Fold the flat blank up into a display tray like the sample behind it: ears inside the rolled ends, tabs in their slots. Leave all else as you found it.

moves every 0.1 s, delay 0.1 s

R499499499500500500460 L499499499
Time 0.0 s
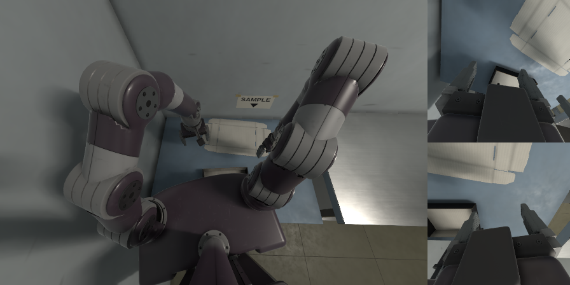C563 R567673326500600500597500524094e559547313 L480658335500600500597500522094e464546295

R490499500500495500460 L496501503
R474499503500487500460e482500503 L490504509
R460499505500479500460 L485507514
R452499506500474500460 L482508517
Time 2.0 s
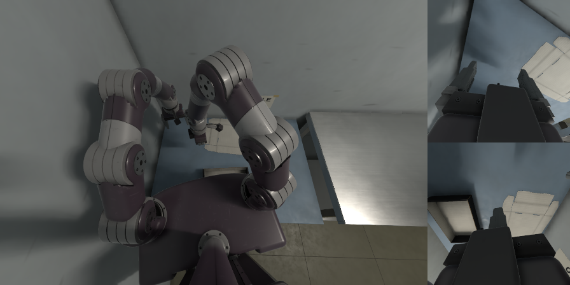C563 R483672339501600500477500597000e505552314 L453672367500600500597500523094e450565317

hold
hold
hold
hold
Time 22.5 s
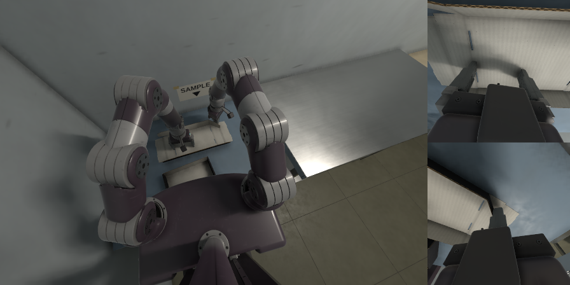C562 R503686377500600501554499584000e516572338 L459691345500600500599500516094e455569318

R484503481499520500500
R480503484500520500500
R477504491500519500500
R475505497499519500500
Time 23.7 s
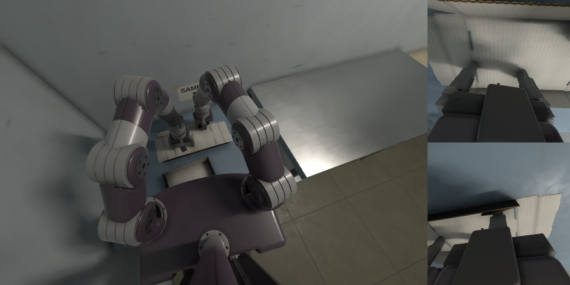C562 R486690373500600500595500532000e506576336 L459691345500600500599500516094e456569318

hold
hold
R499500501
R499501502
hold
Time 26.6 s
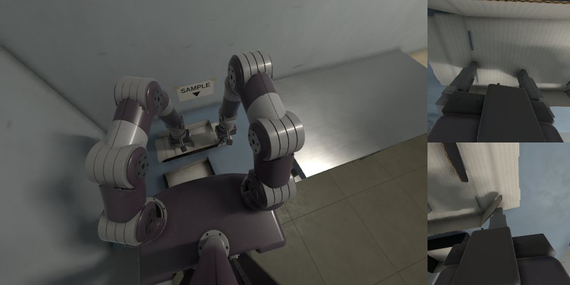C562 R513687354500600500595500532000e519564331 L459692345500600500599500516094e455570318

R471502507
R475503501
R478504495
R480505490
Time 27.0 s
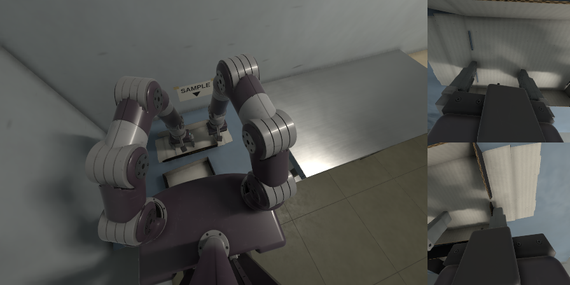C562 R501688356500600500595500532000e512566331 L459692345500600500599500516094e455570318

R484505487
R489505485
R493504486
R496503488
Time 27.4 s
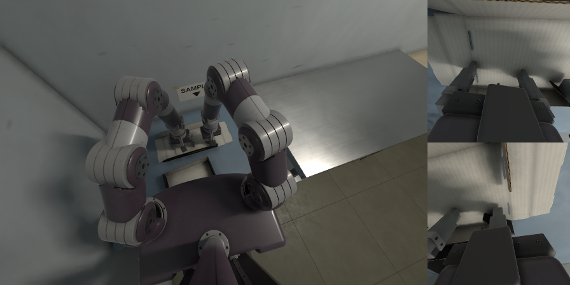C562 R496690350500600500595500532000e507567328 L459692345500600500599500516094e456570318

R498502493
hold
R500502500
hold
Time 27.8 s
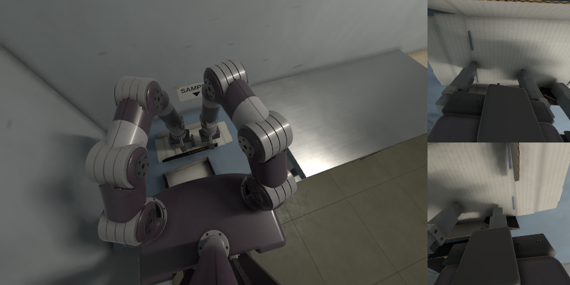C562 R495690348500600500595500532000e507567328 L459692345500600500599500516094e455570318

R501502502
R503501510
R506501519
R513500524
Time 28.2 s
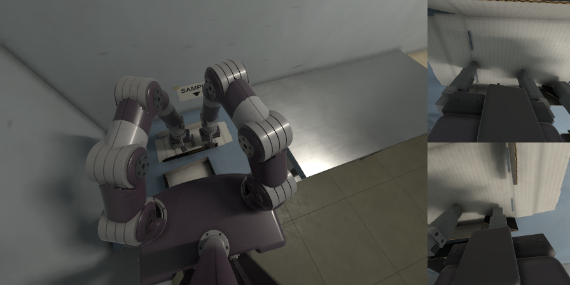C562 R496690351500600500595500532000e508567329 L460692345500600500599500516094e456570318

R519499523
R525499517
R529499513
R533499517501500499500
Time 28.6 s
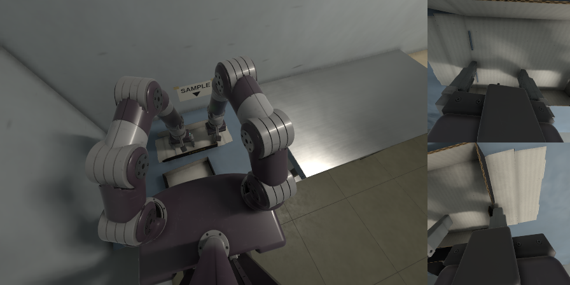C562 R506690359500600500595501532000e516567333 L459692345500600500599500516094e455570318

R535500523501500498500
R535500526
R532500524501500498500
R526502521501500498500
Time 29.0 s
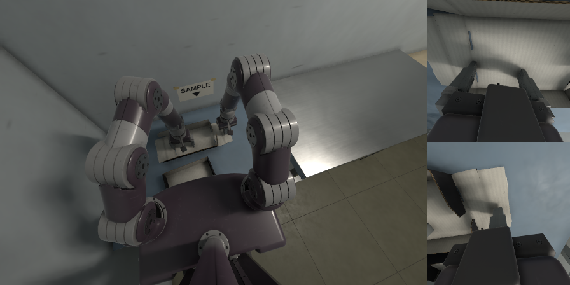C562 R520690368501600501595499532000e525569338 L459692345500600500599500516094e455570318

R520504516
R512508510500500498500
R504511505
R500508501
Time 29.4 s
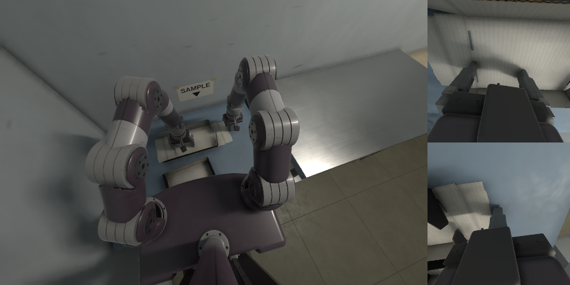C562 R526693372503600500595497532000e528573341 L459692345500600500599500516094e455570318

hold
hold
R495502497
R491501495
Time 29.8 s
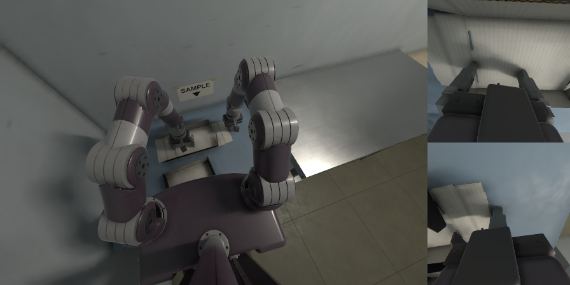C562 R525693372503600501595497532000e528573341 L459692345500600500599500516094e455570318

R491500494
R494499497
R496495498
R496491497
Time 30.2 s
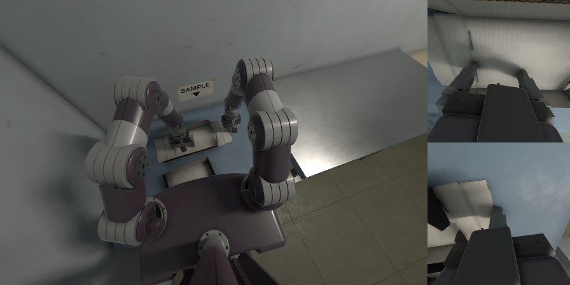C562 R523692371504600501595496532000e526572339 L459692345500600500599500516094e455570318

R494489497
R493489496
R492490496
R492492496
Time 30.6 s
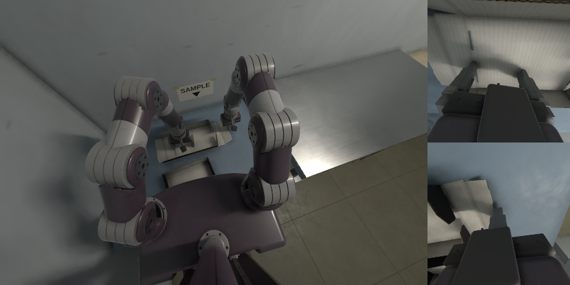C562 R522688371504600502595496532000e526568337 L459692345500600500599500516094e455570318

R492494496
R494497497
R504502500
R513508503
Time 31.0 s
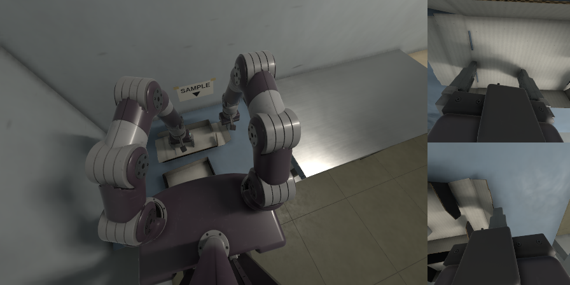C562 R522686370504600501595496532000e526567337 L459692345500600500599500516094e455570318

R512516504
R505519503
R496513499 L498510499
R491503498
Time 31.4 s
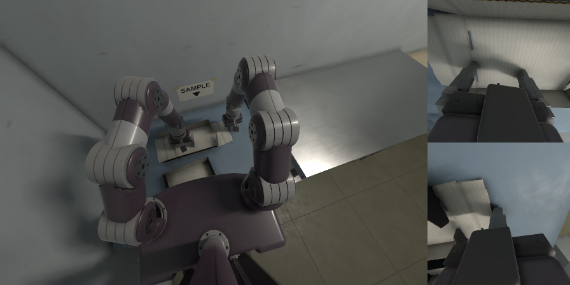C562 R524692371503600501595497532000e527572340 L459692345500600500599500516094e455570318

R491493497
R493487497
R492486497
R490488496
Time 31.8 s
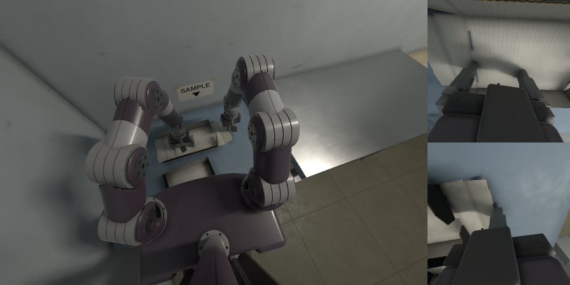C562 R522688370504600501595496532000e526568338 L459692345500600500599500516094e455570318

R488488496
R486487495
R485486494
R483485494
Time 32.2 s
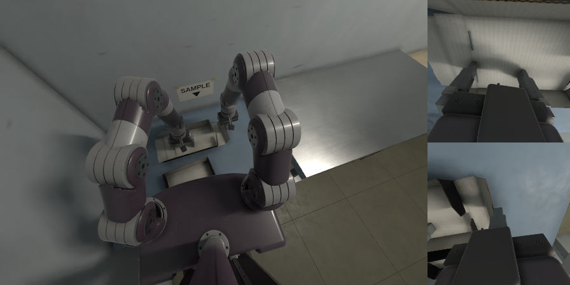C562 R517682369504600501595496532000e523564334 L459692345500600500599500516094e455570318

R482485494
R481486494
R480490494499500502500
R480493494499500504510
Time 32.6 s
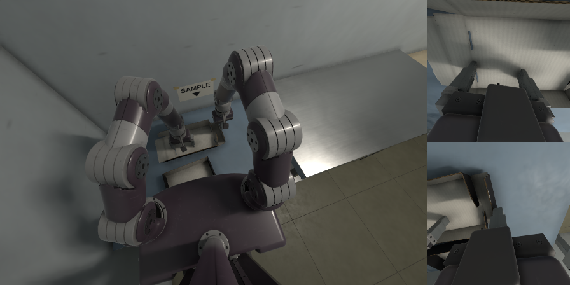C562 R510677366503600501595497532000e520560330 L459692345500600500599500516094e455570318

R482495494
R484497495499500502516
R486501495498500504500
R488504497497500508514
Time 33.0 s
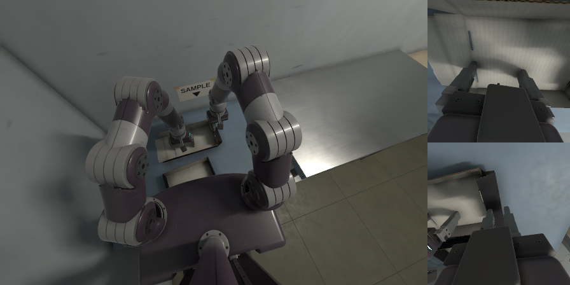C562 R503676364498600499595502532024e518559329 L459692345500600500599500516094e456570318

R490507498496500510500
R492508499497500511500
R495506500498500507500
R498503501499500503500
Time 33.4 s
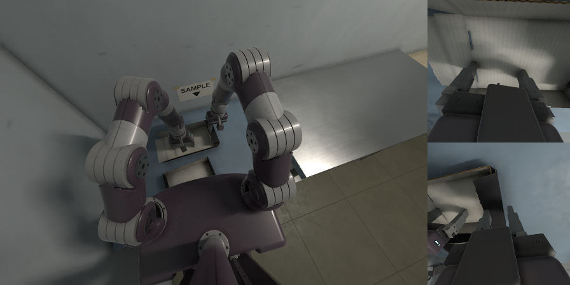C562 R500678363486599495594515532038e520561331 L459692345500600500599500516094e455570318

R499501501
hold
R499501500500500501504
R498506500498500505500
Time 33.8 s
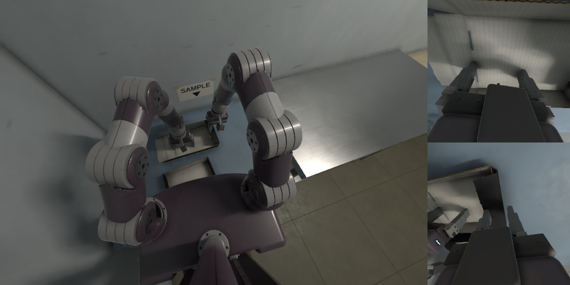C562 R500678363484599495593517532042e520562331 L459692345500600500599500516094e455570318

R498511500497500509496
R499513501498500508500
R499512501499500503483
R498509500500500499500
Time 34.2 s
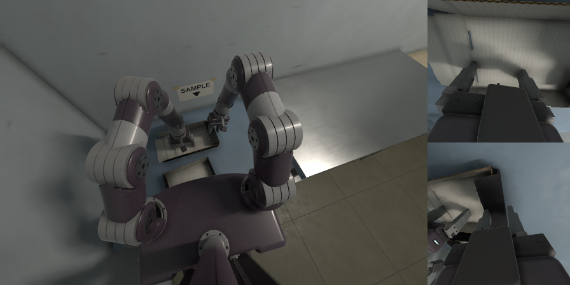C562 R499683363475597492591526531022e523566334 L459692345500600500599500516094e455570318

R496507499501500497494
R498506499502500492500
R500507499503500486495
R501506500505500483500
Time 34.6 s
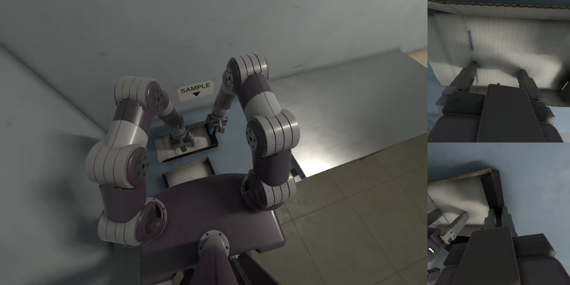C562 R499684363485599495594515532014e518566334 L459692345500600500599500516094e455570318

R501506500505500484493
R501506500503500490500
R501506500
R502507500
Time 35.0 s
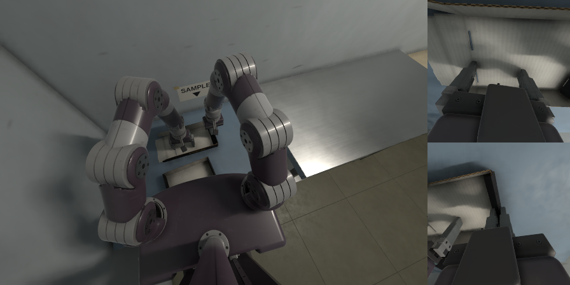C562 R499685363500600500595500532010e513565333 L460692345500600500599500516094e456570319

R502508501500500500496
R502510500
R501512500
R501514500
